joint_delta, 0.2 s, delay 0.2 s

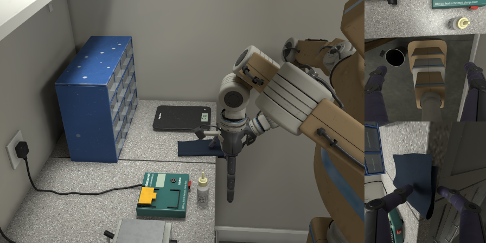R joints 49 72 -120 127 50 -41 -124, 374 -352 -4, 81 8 -58, -57 -7 -82, 40, tips 0 -28 146, 0 28 146. L joints 125 -8 -106 87 -71 35 -84, 346 15 192, 0 0 -100, 0 -100 0, 126, tips 0 75 146, 0 -74 147. Torso joints 527. Camera 392 769 836, 8 -84 -54, -100 -8 -2

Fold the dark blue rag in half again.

R505502504505492494502484t500505501i500495500
